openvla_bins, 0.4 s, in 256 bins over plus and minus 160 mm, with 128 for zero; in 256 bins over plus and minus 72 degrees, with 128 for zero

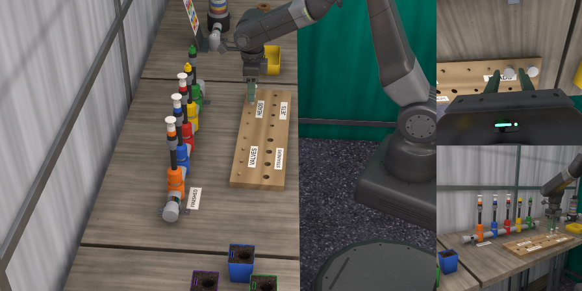R 99 -157 1808, 2 78 63, 10 -62 78, 40. Base. Camera 1063, -1 -78 -62

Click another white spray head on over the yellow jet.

128 134 133 128 128 128 93 128 128 128
